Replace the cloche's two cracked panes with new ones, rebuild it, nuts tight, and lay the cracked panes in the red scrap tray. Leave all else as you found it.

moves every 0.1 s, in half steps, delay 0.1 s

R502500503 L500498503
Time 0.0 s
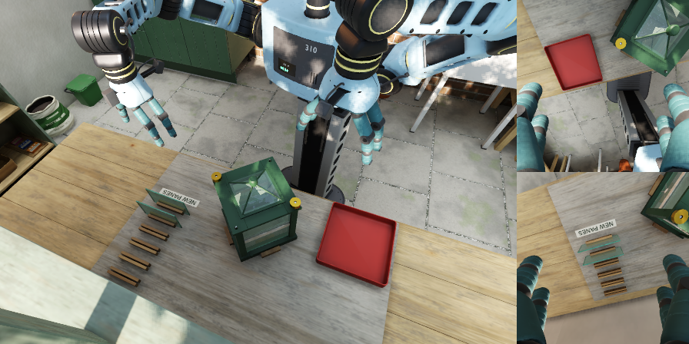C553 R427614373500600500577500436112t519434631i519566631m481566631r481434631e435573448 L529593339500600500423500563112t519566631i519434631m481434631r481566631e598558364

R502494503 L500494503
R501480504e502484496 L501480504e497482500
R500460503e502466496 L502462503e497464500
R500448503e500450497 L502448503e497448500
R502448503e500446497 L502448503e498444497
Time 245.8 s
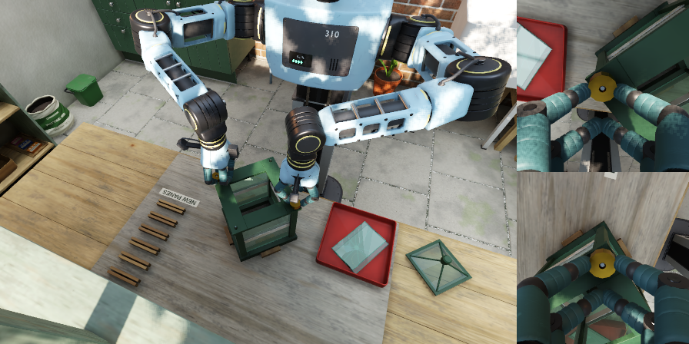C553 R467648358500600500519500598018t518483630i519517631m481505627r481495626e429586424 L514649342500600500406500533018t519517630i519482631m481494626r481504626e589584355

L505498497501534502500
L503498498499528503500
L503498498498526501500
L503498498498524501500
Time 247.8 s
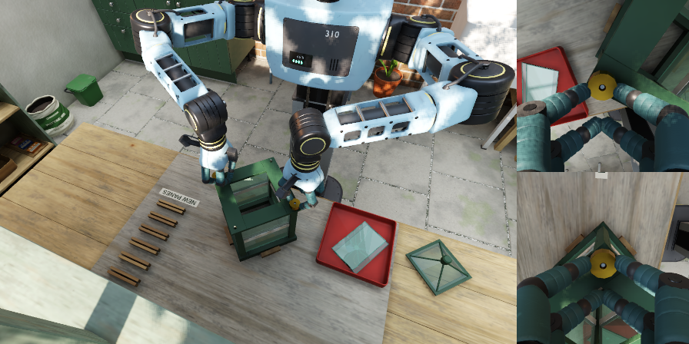C553 R467648358500600500535500594019t518483630i519518631m481505627r481495626e429586424 L516649341500600500424500565018t519516630i519482631m481494627r481504627e591585355

L502500496500540500500t500481492i500532483m500517490r500483490
L503498494501556502500
L505498493501564502500
L502498492501568502500t499482492i500531484m500516490r500484490
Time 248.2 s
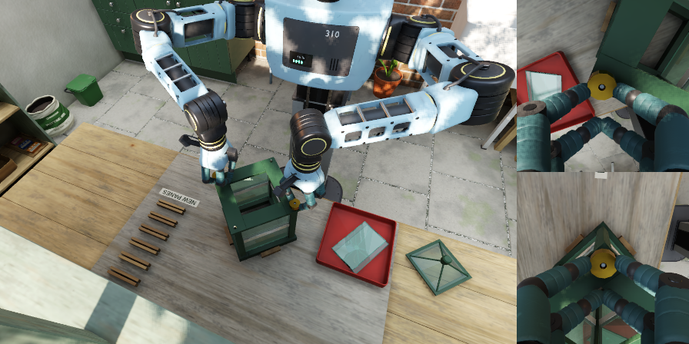C553 R467648358500600500535500593019t518483630i519518631m481505627r481495626e429586424 L517649340500600500438500578018t519516630i519482631m481494627r481504627e591586355

L502500492498570501500
L499500491498570501500
Ri499466480 L499500494500568500500
Ri499466481 L498500497500556500500
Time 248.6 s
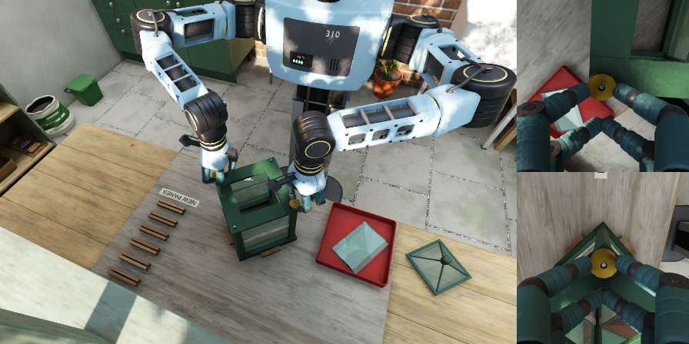C553 R467648358500600501536500593019t518483630i519518631m481505627r481495626e429586424 L517649339500600500468500595019t519516630i519481631m481494627r481504627e592587354

Ri499466481 L499498498500544500500
Ri499466481 L499498498500534500500
Ri499466480 L498498501500528500500
R499500503500500500500t501520492i499466480 L500498504500494500500
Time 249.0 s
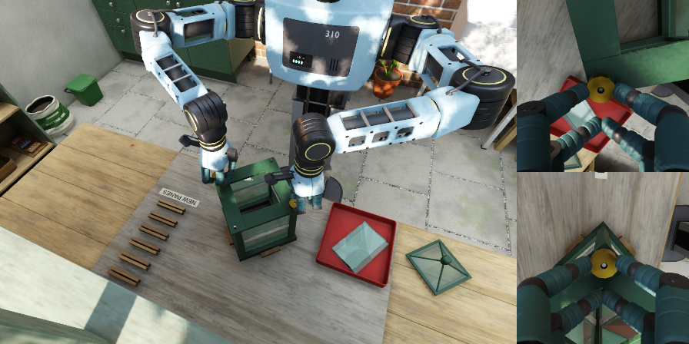C553 R467648358500600501536500593019t518483630i519518631m481505627r481495626e429586424 L517649337500600500490500600019t519516630i519481631m481494627r481504627e592588354

Ri499466480
Ri499466480
Ri499466480
Ri499466480
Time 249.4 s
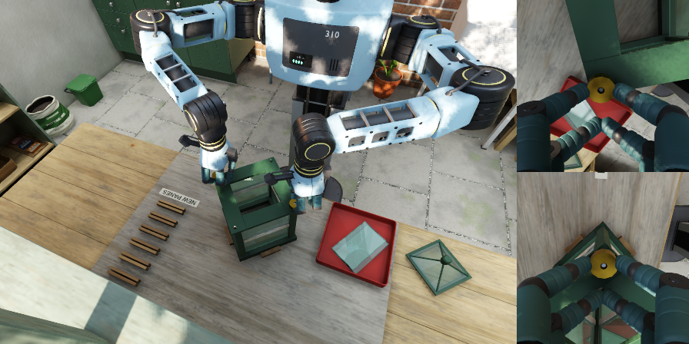C553 R467648358500600501535499594019t518483631i519518631m481505627r481495626e429586424 L517648338500600500486500599019t519516630i519481631m481494627r481504627e592588354

R501498502i498466481m500482489 L501500502500506500500
Ri498466481 L500500500500518500500
Ri498466481 L502500499500524500500
Ri498466481 L502498499500522500500t500483493i500532483m500516491
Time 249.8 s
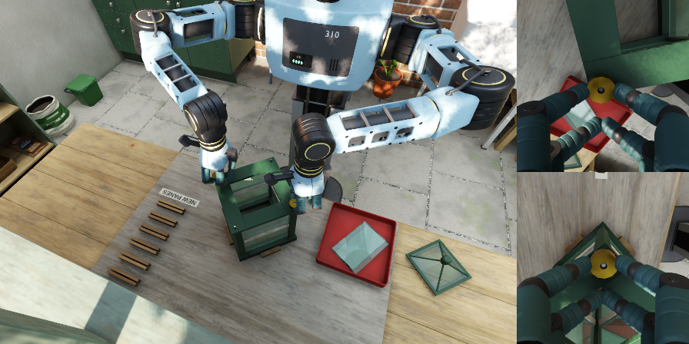C553 R467648358500600501535499594019t518483631i519518631m481505627r481495626e429586424 L517649338500600500489500599019t519516630i519481631m481494627r481504627e592588354

Rt501520492i498467481r500517490
Ri498467481m500483490
Rt501519492i498467481 L499500503
Ri498467482
